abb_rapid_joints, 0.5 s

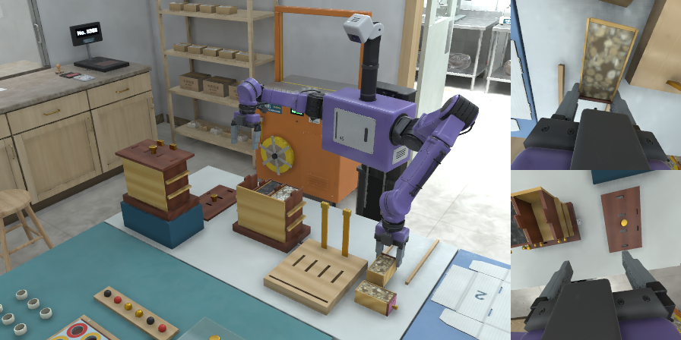R joints 102 64 101 113 -41 -123 82, 480 -256 278, 20 4 -98, 18 -98 0, 94. L joints 149 42 -4 111 114 48 -165, 437 398 53, 0 0 -100, 19 -98 0, 56. Torso joints 719. Base. Camera 1580 1065 1009, -59 -68 -44, -74 67 -3
T_ROB_R: MoveAbsJ [102.5,64.0,100.6,112.8,-41.4,-122.5,81.8], vmax, fine, tool0;
T_ROB_R: g_MoveTo 93.8;
T_ROB_L: MoveAbsJ [148.7,42.0,-4.3,111.1,113.6,48.0,-164.8], vmax, fine, tool0;
T_ROB_L: g_MoveTo 56.2;
Set_torso [719.3];
Set_base [0.0,0.0,0.0];

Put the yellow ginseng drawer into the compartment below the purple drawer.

T_ROB_R: MoveAbsJ [102.5,64.0,100.6,112.9,-41.4,-122.5,81.8], vmax, fine, tool0;
T_ROB_L: MoveAbsJ [152.3,41.9,-4.9,111.9,113.8,50.9,-166.3], vmax, fine, tool0;
T_ROB_L: g_MoveTo 46.2;
